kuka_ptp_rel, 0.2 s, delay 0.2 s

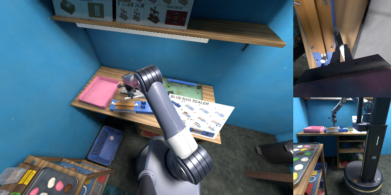R joints -46 67 59 0 55 111, 461 422 875, 1 0 -100, 91 43 1, 15. Torso joints 590. Base. Head 14 56. Camera 10 173 1603, 54 13 -83, 24 -97 0

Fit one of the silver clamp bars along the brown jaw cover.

PTP_REL {A1 -2.26, A2 0.53, A3 -1.27, A4 0.33, A5 0.53, A6 7.08}
GRIP(0.0)
